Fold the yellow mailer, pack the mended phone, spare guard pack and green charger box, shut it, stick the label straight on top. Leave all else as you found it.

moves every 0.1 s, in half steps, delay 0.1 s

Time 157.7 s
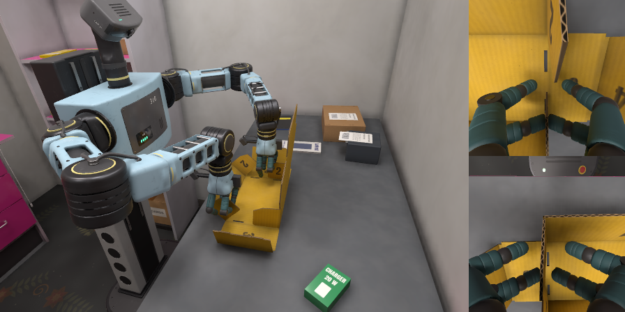C530 R481628401500600500530500595040t519472613i519528612m481511610r481489610e437560339 L516630450501600500530500596031t519527631i519480630m481494606r481507606e499566524

Rm500489492r500511492
Rm500489490r500511490
Rm500489490r500511490
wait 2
R511504496
R525510491
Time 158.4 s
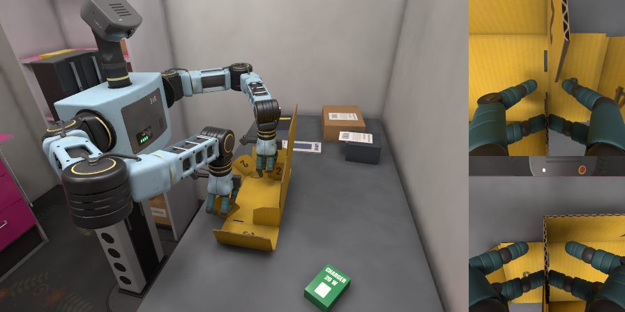C530 R481628401500600500530500595040t519472613i519528612m481506606r481493606e437560339 L516630450501600500530500596031t519527631i519480630m481494606r481507606e499566524

R535518489
R537524489
R533530490
R529534490
R521532492
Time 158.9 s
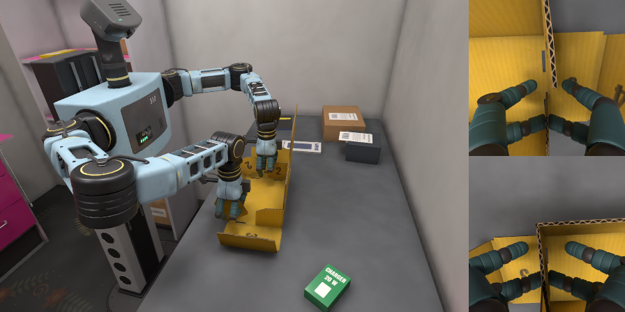C530 R487632399500600500530500595040t519472613i519528612m481506606r481494606e439562341 L516630450501600500529500596031t519527631i519480630m481494606r481507606e499566524

R515526495
hold
hold
R500504500
hold
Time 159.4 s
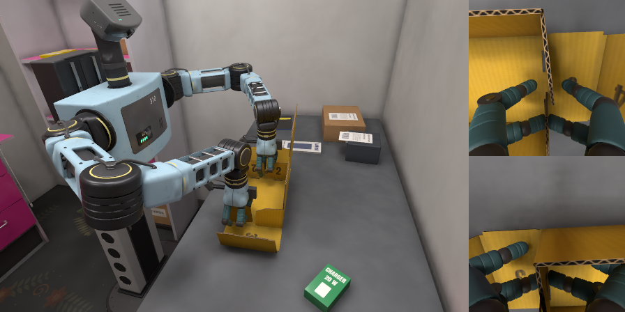C530 R490636398500600500530500595040t519472613i519528612m481506606r481494605e441565342 L516630450501600500529500596031t519527631i519480630m481494606r481507606e499566524

hold
Lt500483500i500511500
Lt500478497i500518493
Lt500477496i500518493
Lt500485495i500517491
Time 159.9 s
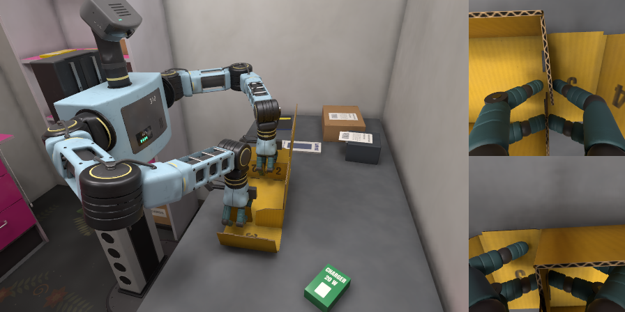C530 R490636398500600500530500595040t519472613i519528612m481506606r481494605e441565342 L516630450501600500529500596003t519510630i519491627m481494606r481507606e499566524

Lt500486495i500516490
Lt500481491
hold
Li500517490
Lt500485492i500519489
hold
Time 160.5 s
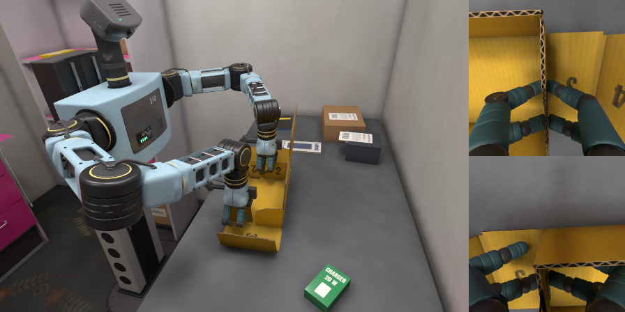C530 R490636398500600500530500595040t519472613i519528612m481507606r481493605e441565342 L516630450501600500530500596000t519504630i519491627m481494606r481507606e499566524

hold
Rm500494496r500505496 L498506500
R500494500m500501500r500501500 L498508500
R500458500t500496503i500503502m500502500r500498500 L498510500
R500416500t500492506i500507505m500504500r500496500 L498510500
R499390494506500499500t500489511i500513513m500515501r500484502 L498512500
R501390484513500495500t500479515i500522516m500534519r500463520 L498514500
R507406460535500489500t500480512i500522513m500539524r500460525 L498516500
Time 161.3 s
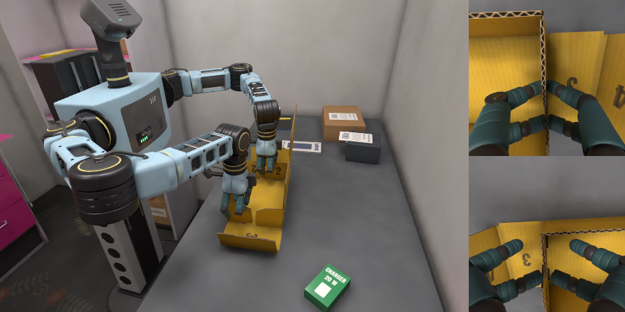C530 R491621397502600503530496595067t519458625i519541624m481521612r481479612e438559340 L516630449501600499530500596000t518504630i519491626m481494605r481507605e499566524

R512422437558500483500t500490506i500512507m500530519r500471519 L498516500
R515436418573500478500i500503502r500485507e371526433
R513448408581500474500t500502500i500498501r500495502
R503468400581500474500m500502501 L498516502
R494496403579500475500
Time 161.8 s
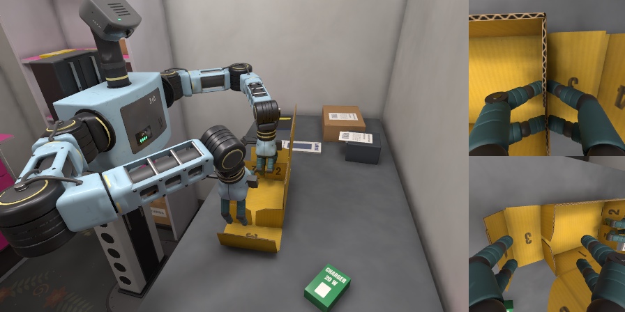C530 R493608384514588546526452584088t519448631i519552631m481551631r481449631e419562329 L516631449501600499529500596000t518504630i519491626m481494605r481507605e499566524

R493540434565502477500
R499572474548502483500
R502566500527502491500
R502538508
R501514506 L499514504
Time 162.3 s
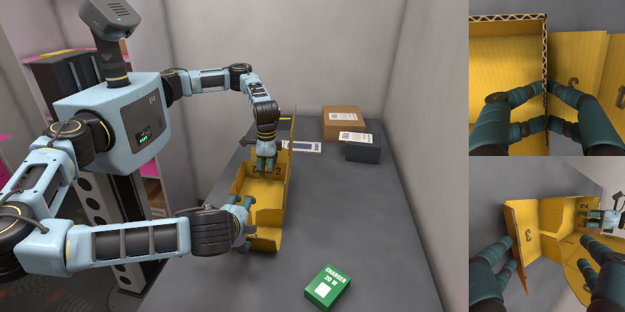C530 R493616375524561575518421558087t519448631i519551631m481552631r481449631e405572326 L516631449501600499529500596000t518504630i519491626m481494604r481507605e499566524

hold
hold
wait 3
R501498506
hold
hold
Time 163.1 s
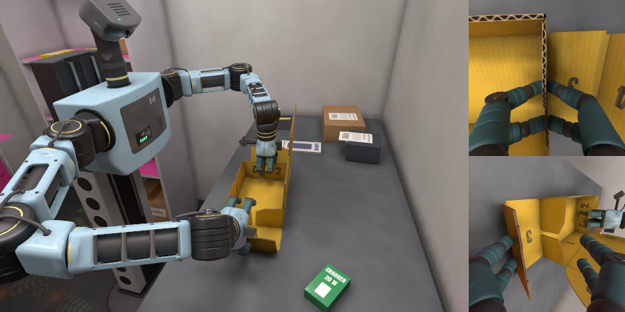C530 R493617375524561575519421558087t519448631i519551631m481552631r481449631e405572326 L516631449501600499529500596000t518504630i519491626m481494604r481507605e499566524

hold
hold
R511522504511496496500 L497514505
R520544506519490492500 L495514505
R520552506519492494500
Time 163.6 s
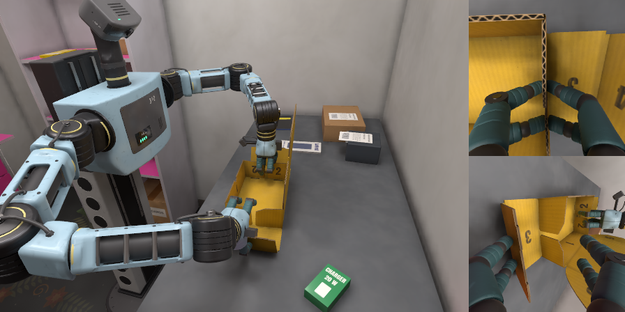C530 R494618376523559578517419556087t519448631i519551631m481552631r481449631e405572326 L516631449501600499529500596000t518504630i519491626m481494604r481507605e499566524

R512542508
R506524511
R503510516 L495514505
R503502516
R503500516
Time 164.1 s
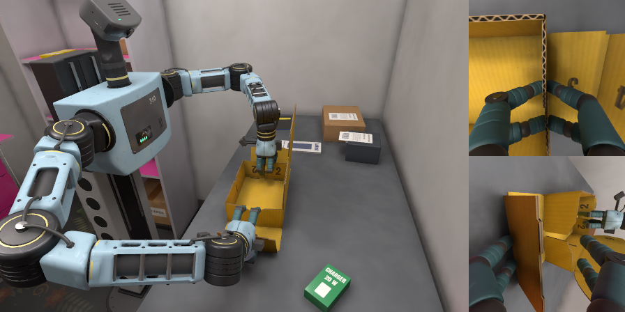C530 R496625377522553582514415551086t519449631i519551631m481552631r481449631e410577328 L516631449501600499529500596000t518504630i519491626m481494605r481507605e499566524

R503494516
R503484516
R503468518
R504452522r500501501
R506440531t500503501r500502501
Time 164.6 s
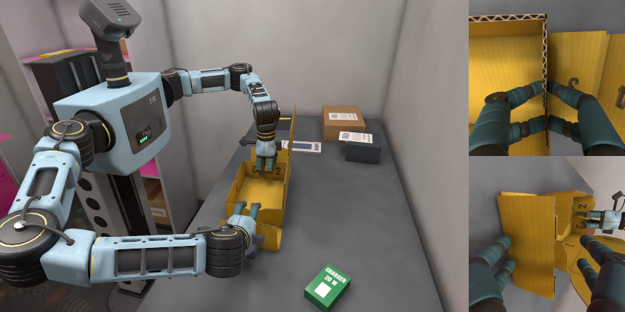C530 R497621379522554582514416552090t519446630i519551631m481552631r481446630e410576327 L516631449501600500529500596000t518504630i519491626m481494604r481507605e499566524

R511432545r500504501
R515434558t500505501
R519440568r500505501
R518454572t500504501
R517468566r500501500e530488506
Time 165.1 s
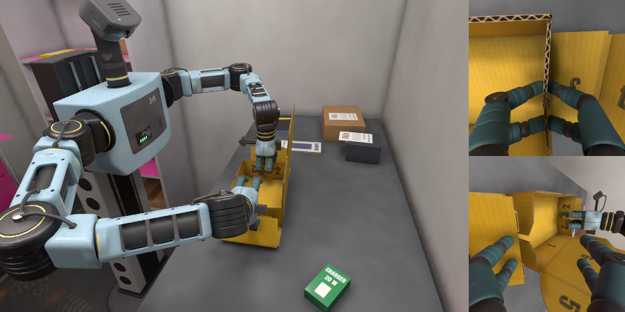C530 R500608390522553582514415552086t519450631i519551631m481552631r481449631e414573328 L516631449501600499529500596000t518504630i519491626m481494604r481507605e499566524

R511482549
Rt500499500r500499500
Rt500498499
hold
hold
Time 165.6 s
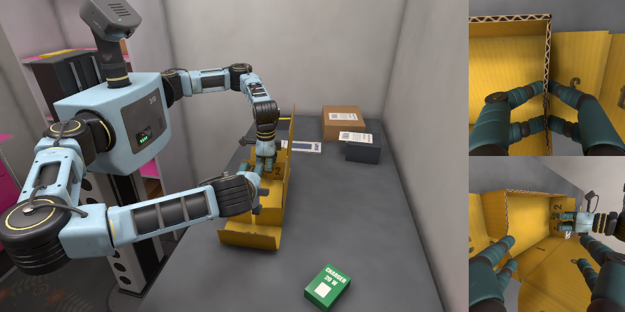C530 R501606396522553582514415551086t519450631i519551631m481552631r481449632e416571329 L516631449501600499530500596000t518504630i519491626m481494604r481507605e499567524

Rt500499500
hold
R500500500
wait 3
R499496496506500497500t500506500i500494500m500494500r500505500
R496494489511500496500t500512492i500488492m500488491r500511493
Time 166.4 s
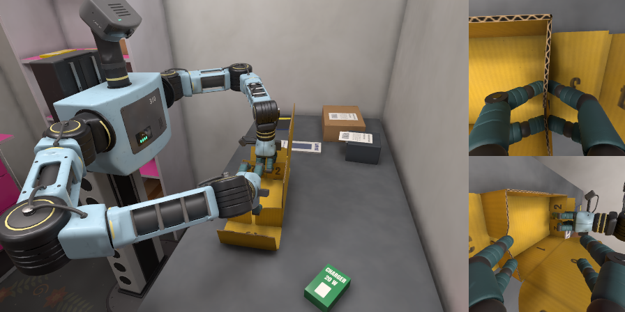C530 R501606396522552582514415550085t519450631i519551631m481551631r481449632e416572329 L516631449501600499530500596000t518504630i519491626m481494604r481507605e499567524

R491498473515500495500t500512490i500488490m500488490r500511492
R488504460515500495500t500517483i500482483m500482483r500516485
R486516448515500495500t500514486i500486485m500485485r500515484
R485528446514498497500t500511489i500489488m500489488r500512487
R486540448t500503496i500496495m500496495r500505494
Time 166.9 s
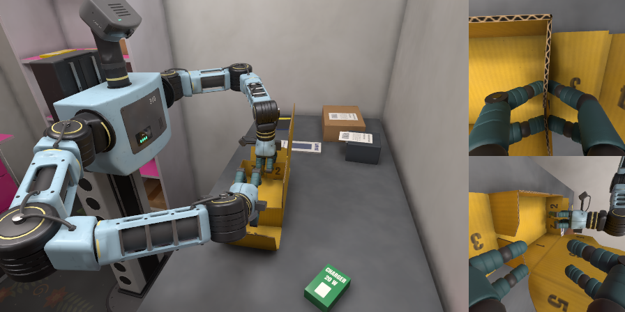C530 R499607387524542588511409541039t519473612i519528613m481528613r481471614e411575327 L516631449501600499530500596000t518504630i519491626m481494604r481507605e499567524

R487550454t500501498i500498497m500498497r500502496
R488558461500500500500i500499500m500499500r500500499
R490560469t500504498i500494498m500494498r500506498
R495554485t500507496i500488494m500488494r500510496
hold
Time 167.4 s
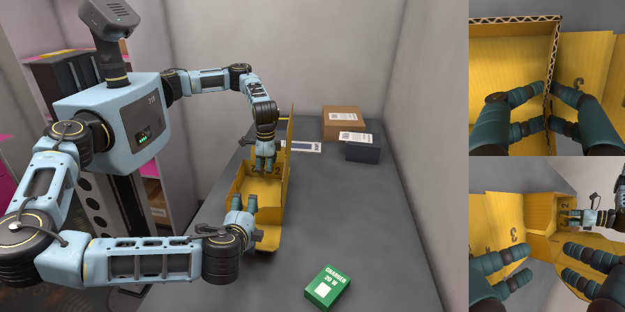C530 R496617378524542588511409541032t519476609i519524610m481524610r481475610e409577327 L515631449501600500529500596000t518504630i519491626m481494605r481507605e499567524

Rt500502499i500496497m500496498r500505497
Rt500498501i500503501m500504502r500498500
Rt500494503i500509504m500510504r500492503
Rt500493504
Rt500494503
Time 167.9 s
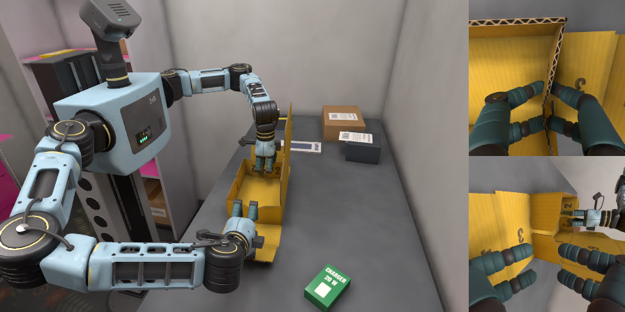C530 R497620379523541588510409539032t519475610i519523609m481523609r481477609e410578328 L515631450501600500529500596000t518504630i519491626m481494605r481507605e499567524

Rt500496501i500503501
L500500502500500500500
hold
hold
Rt500499499
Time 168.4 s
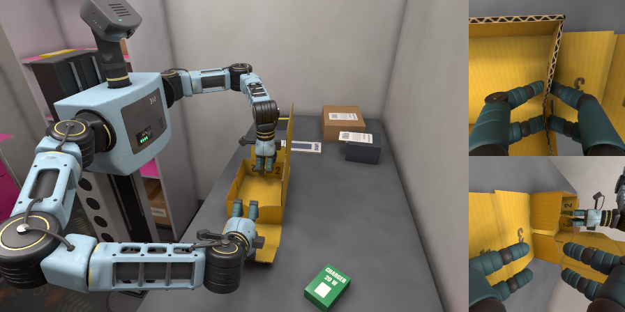C530 R497620379523541588511409539036t519473611i519525610m481525610r481475610e410578328 L516631450501600500529500596000t518504630i519491626m481494605r481507605e499567524

hold
hold
L498510500
R496498501t500499500 L498518502500502502500
L498520502501502504500
L498520502
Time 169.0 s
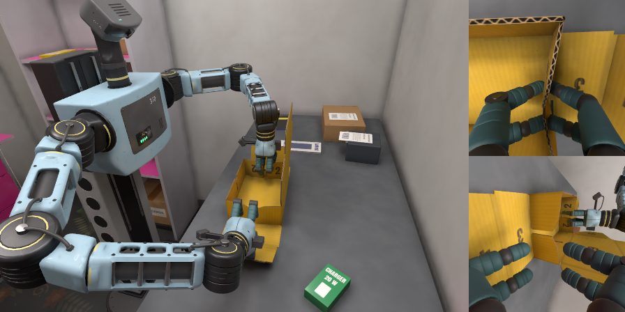C530 R496619378524541588510409539035t519474610i519526610m481525610r481475610e409578328 L515631450501600500530500595000t518504629i519491626m481494605r481507605e499567524

Rt500500499
Rt500500499
R500500502t500499500
Rt500499500
R500490500496500501500t500496504i500503503m500503503r500497503
R499462496488500502500
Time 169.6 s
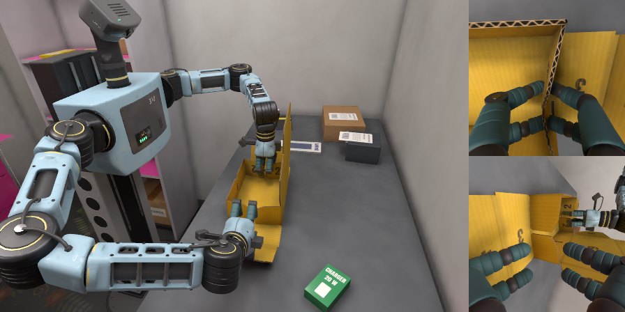C530 R496619378524541588510409539035t519475610i519526610m481525610r481475610e409578328 L515631449501600500530500595000t518504629i519491626m481494605r481507605e499567524

R496440489475500507500i500502502
R491436475452498513500t500499500
R488452470440500518500t500501499
R493472475454500513500
R497488486
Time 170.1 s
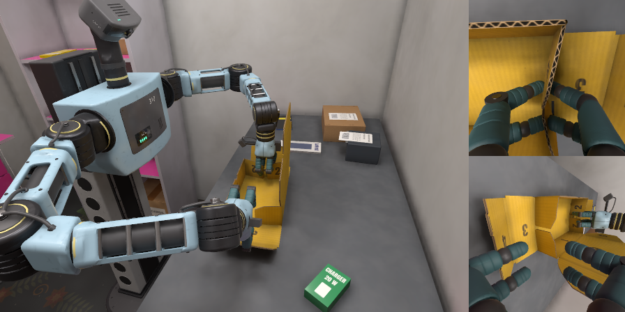C530 R494609373519567572517426565040t519472612i519528612m481528613r481472613e408570326 L515631449501600499530500595000t518504629i519491626m481494605r481507605e499567524

hold
R500500500498500500500
hold
Rt500497502i500503502m500503502r500497502
R497484493506500499500t500487514i500516517m500515517r500484517
R493466477512500498500t500478518i500520518m500520518r500480517
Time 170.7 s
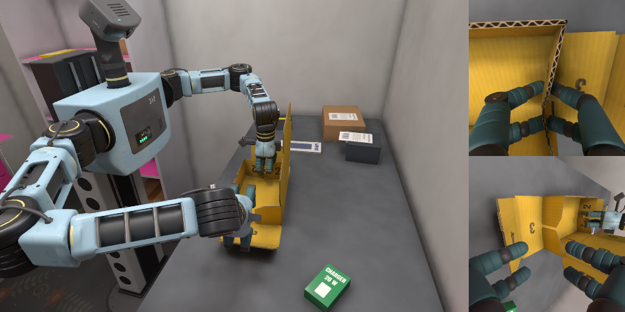C530 R494609372519569570517427567048t519468617i519532617m481532617r481468618e408569326 L515631449501600499530500595000t518504629i519491626m481494605r481507605e499567524

R488478461519500494500t500482514r500484513 L499518504
R487512454525500493500t500489506i500511505m500511505r500489505 L499520504
R488548461525500493500i500506502m500506502
R494568479521500494500
R501572506513500495500
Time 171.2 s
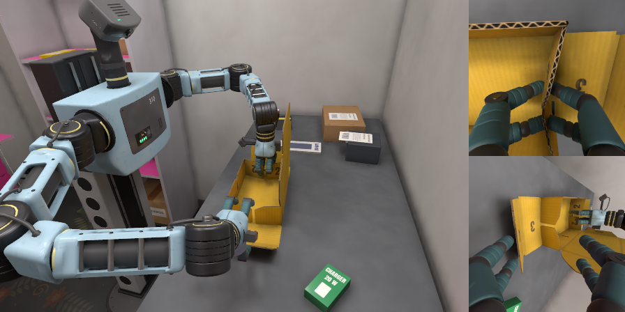C530 R492610364521557579515418555086t519448631i519551631m481551631r481449631e405571326 L515631449501600499530500596000t518504629i519491626m481493605r481507605e499567524

R508570529
R513560546502500500500
R515546554
R514532552
R513520544
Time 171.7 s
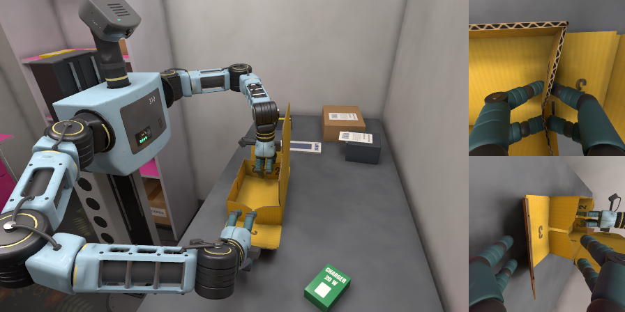C530 R494623371521553582513415551087t519448631i519552631m481552631r481448631e407576327 L515631449501600499530500596000t518504629i519491626m481493605r481507605e499567524

R509512535
R507506527
R504502522
R505502515
R505500513
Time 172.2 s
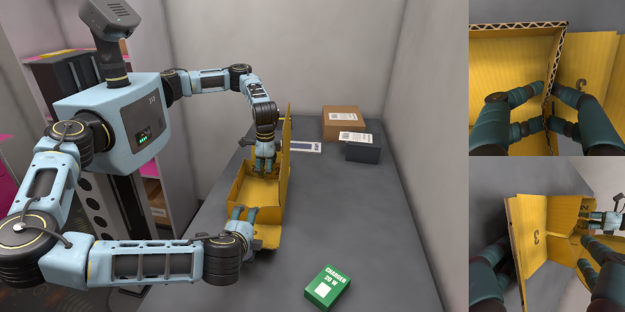C530 R495625377522553582513415551086t519449631i519552631m481552631r481449631e410577328 L515631449501600499530500596000t518504629i519491626m481493605r481507605e499567524

R504496511r500499500
R503492514t500498500
R503488514
R503482514
R505480513t500501500
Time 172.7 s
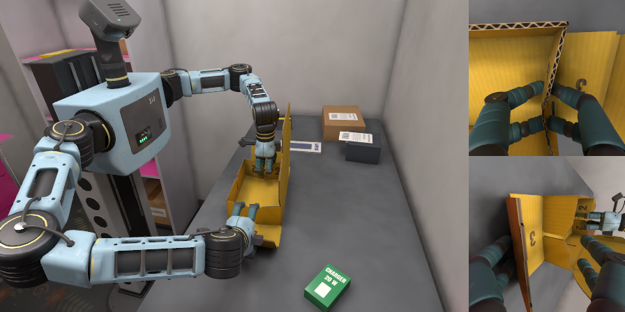C530 R496623380522553582513415551088t519447631i519552631m481552631r481448631e410577328 L515631449501600499530500596000t518504629i519491626m481493605r481507605e499567524

R505476515
R505476517
R505480515t500502500r500502501
hold
hold
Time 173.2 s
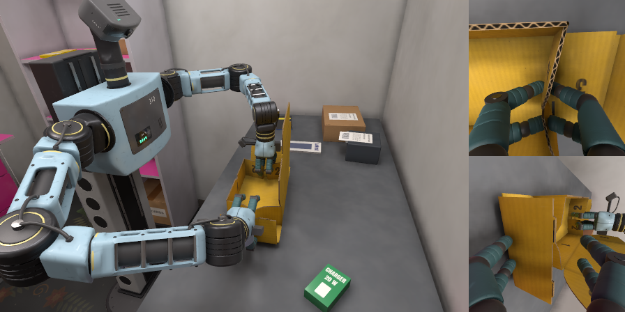C530 R497619382522553582513415552089t519447631i519552631m481552631r481447631e410576328 L515631449501600499530500596000t518504629i519491626m481493605r481507605e499567524

R501498506t500503501r500503501
hold
Rr500504501
Rt500503500
Rr500504500
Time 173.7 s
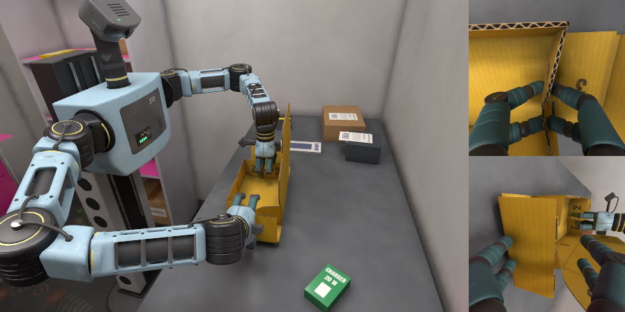C530 R497619382522553582513415552088t519448631i519552631m481552631r481447631e410576327 L515631449501600499530500596000t518504629i519491626m481493605r481507605e499567524

Rt500503500
R504488511
R508472521
R510458533e510484500
R512452542
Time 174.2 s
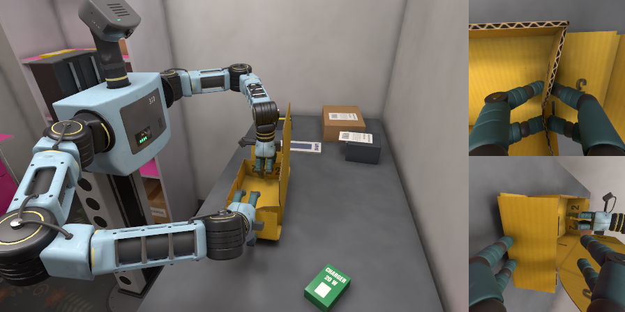C530 R497616383522554582514416552088t519448631i519552631m481552631r481448631e411575328 L515631449501600499530500596000t518504629i519491626m481494605r481507605e499567524

R517454554r500504501
R519458566t500504501
R520466573
R519476576
R515488558t499500501
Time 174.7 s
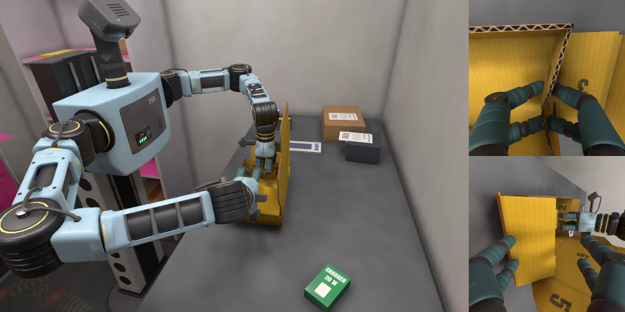C530 R500606395522554581514416553083t519452631i519552631m481552631r481452631e416572329 L515632449501600499530500596000t518504629i519491626m481493605r481507605e499567524

Rt499498500r500499500
Rt499497500r500497500
Rt500496500r500496500
Rt500495500
Rr500495499
R500502502504500499500t500497499i500491497m500491498r500506495
R498500492508500498500i500488492m500488493r500510490
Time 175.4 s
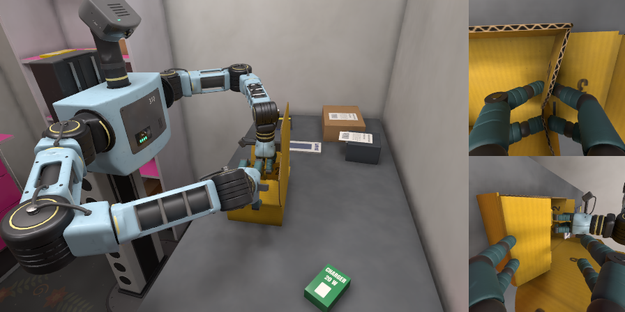C530 R501605399522553582513415552084t518451632i519552631m481552631r481451632e418572329 L515632449501600499530500596000t518504629i519491626m481493605r481507605e499567524

R496496478513500495500i500486488m500488489r500514487
R490498459517500495500i500483484m500483483r500516484
R485502444517500495500i500486486m500486485r500513487
R482510436515500495500i500490490m500489489r500509491
R483520434512500498500t500510501i500497500m500497501r500504500
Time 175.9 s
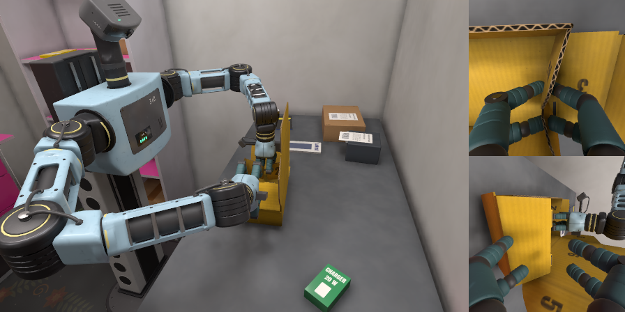C530 R499605392523545587511410543064t518448631i519529614m481529614r481472613e412574328 L515632449501600499530500596000t518504629i519491626m481493605r481507605e499567524

R484532438t500512500i500497501m500498502r500504500
R485540446t500512500i500496500m500496501r500505499
R487548454t500509499i500493496m500493496r500507496
R489546465t500500494i500501497m500500496r500499497
R494532481t500509483i500502498
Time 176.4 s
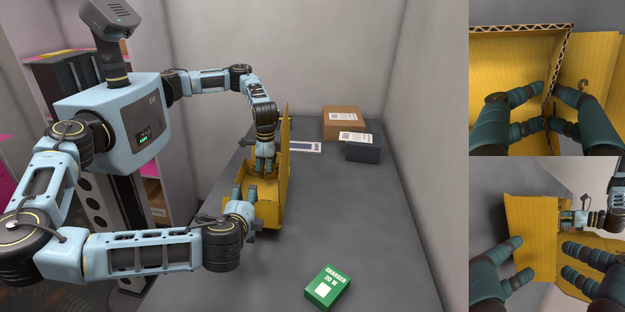C530 R496612379523540589510409539043t518463631i519523612m481523613r481479611e408577327 L515632449501600499530500596000t518504629i519491626m481493605r481507605e499567524

Rt500509483i500503499m500503498
Rt501509486
Rt501503498i500495497m500494497r500505498
Rt500508499i500484490m500483490r500516491
Rt500501499i500500499m500499500r500499500
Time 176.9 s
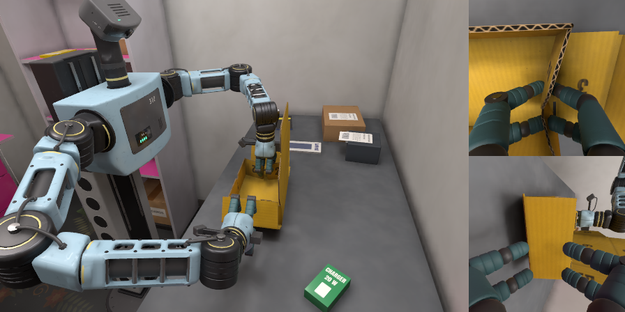C530 R496615378523541588510409539034t519473613i519523609m481523609r481477609e408577327 L515632449501600499530500596000t518504629i519491626m481493605r481507605e499567524

Rt500500496i500506502m500506502
Rt500498497
R503498504r500495502
Ri500502501
hold
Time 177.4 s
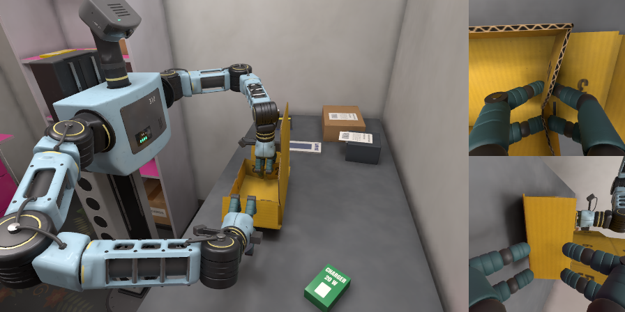C530 R496615378523541588510409539034t519474610i519525609m481525609r481476609e408577327 L515632449501600499530500596000t518504629i519491626m481493605r481507605e499567524

hold
R506526519 L502518508
R509552537498500500500 L502518510
R513558544 L502518512
R512546540496500501500 L503518514
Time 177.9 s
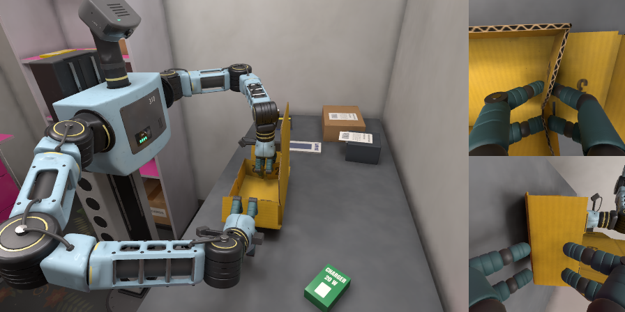C530 R497621382523541588510409540035t519474610i519525610m481525609r481475610e411580328 L515632450501600499530500595000t517504629i519491626m481493605r481507605e498567524

R510528539492500502500 L503518514
R510516543486500503500 L503518514
R513498548479500506500
R514482552471500508500m500501501
R515476556463500511500e535458503
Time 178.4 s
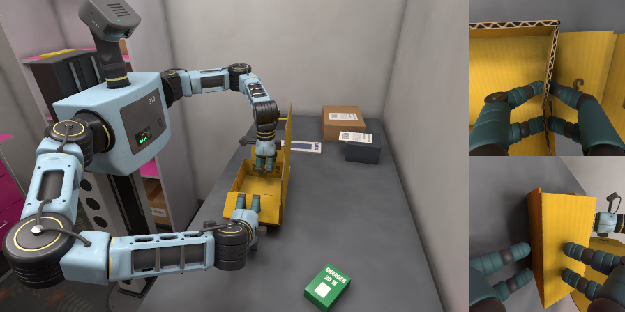C530 R499624391521551583513414550035t519474610i519525610m481525609r481475610e415579329 L516631451501600499530500595000t518504629i519491626m481494604r481507604e498567526

R515476558457502510500e549450509
R515486554453502511500
R515496548451502511500
R511506537452500513500
R509512525452500513500
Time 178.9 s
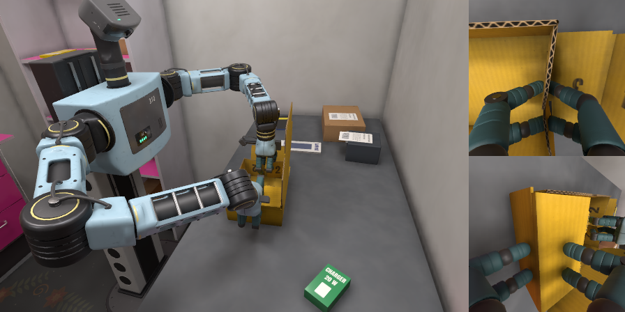C530 R502622401516577562519436575035t519474610i519525610m481526610r481475610e426569332 L516631451501600499530500595000t518504629i519491626m481494604r481507604e498567526

R505518515452500513500
R502522512452500513500
R502524508452500513500m500499499r500499501
R503528504451500511500
R503530504451500511500
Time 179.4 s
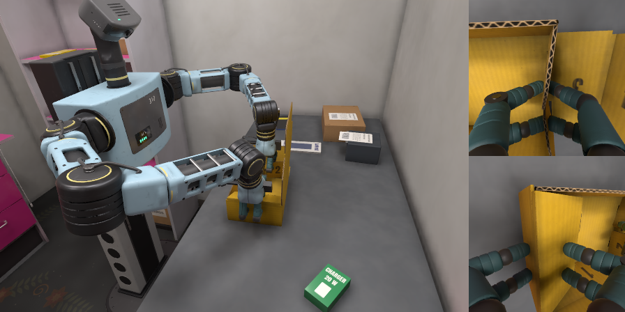C530 R502627402508595531524468592035t519474610i519525610m481525610r481474610e438561340 L516631451501600499530500595000t518504629i519491626m481494604r481507604e498567526

R501534504454500513500
R500534502461500512500
R500532502469500508500i500501501m500501501
R500522502
R500514502490500502500
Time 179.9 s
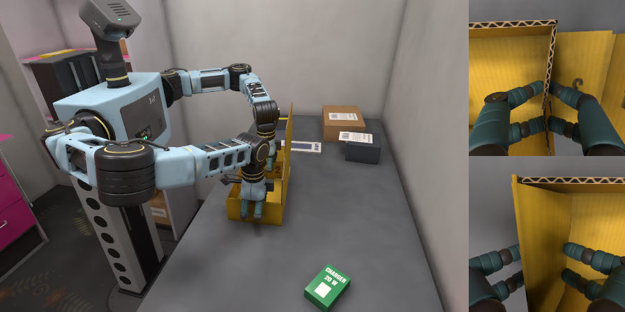C530 R502634401502600505525495597035t519474610i519526610m481525610r481474611e447559349 L516631451501600499530500595000t518504629i519491626m481494604r481507604e498567526

hold
Rr500501499
hold
hold
R498512500504500499500t500503499i500496499m500496499r500504499
R497520496508500498500t500505497i500492496m500492496r500508497
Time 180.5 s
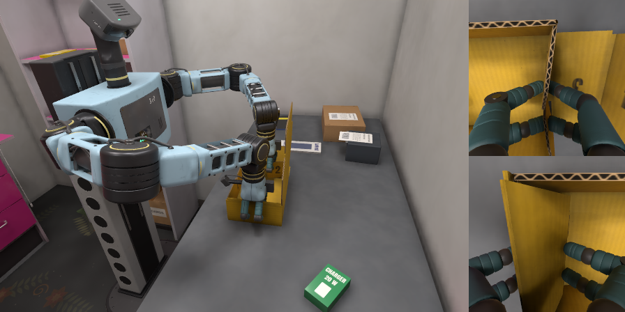C530 R502634401501600503525496597035t519474610i519526610m481526610r481474610e448559350 L516631451501600499530500595000t518504629i519491626m481494604r481507604e498567526

R497522494510500498500t500508496i500488494m500489494r500511495
R499516494512500498500t500506497i500491496m500491496
R497512494510500498500t500506498i500492496m500492496r500508496
R497512494508500498500r500505498
R497510493508500498500r500504500
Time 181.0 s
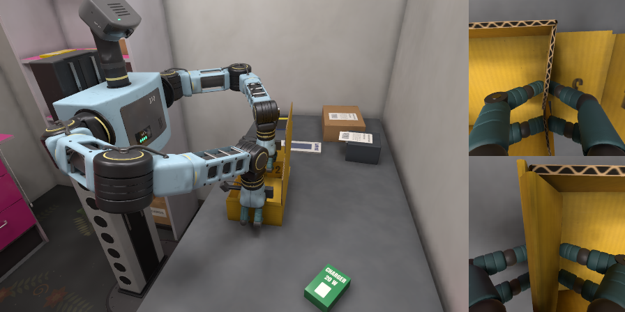C530 R502637400503599510525489596021t519482607i519519608m481519607r481483605e445561346 L516631451501600499530500595000t518504629i519491626m481494604r481507604e498567526

R498508492m500493496r500502501
R498506492r500501502
R498506492500500500500t500501499
R498508492494500501500
R499512494491500504500m500495497
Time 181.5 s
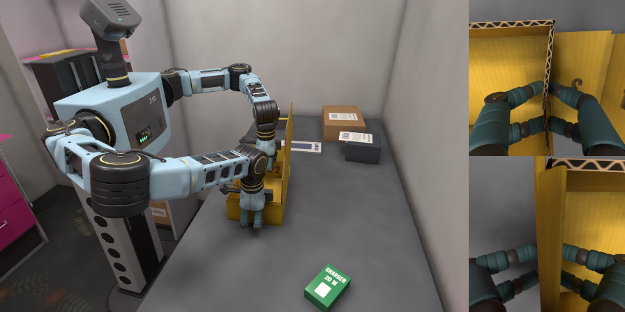C530 R502638399504599512525488596019t519483607i519518607m481518607r481484606e444562345 L516631452501600499530500595000t517504629i519491626m481494604r481507604e498567526

R499518494489500504500r500503498
R497522494491500504500t500505498i500493497m500493497r500506497e513496514
R497524496489500504500m500493498r500506497
R499526496487500505500t500505498i500494498r500505498
R500526498483500505500t500504499i500494499m500494499r500505499
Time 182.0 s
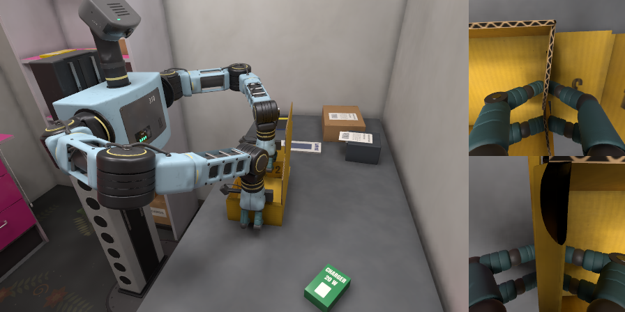C530 R501639398502600504525496597009t519487606i519512604m481512604r481487605e447560348 L516631451501600499530500595000t518504629i519491626m481494604r481507604e498567526

R500526498483500505500t500504499r500505499
R498522500483500505500m500496499
R500522500481500506500i500496499
R500522502481500506500
R500522502481500506500
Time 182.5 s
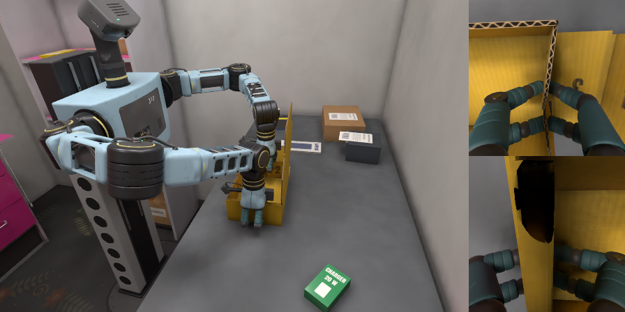C530 R501640397498600492525508596005t519489606i519510605m481510605r481489605e450559353 L516631451501600499530500595000t517504629i519491626m481494604r481507604e498567525

R500522502485500505500r500504499
hold
hold
Rm500497500
hold
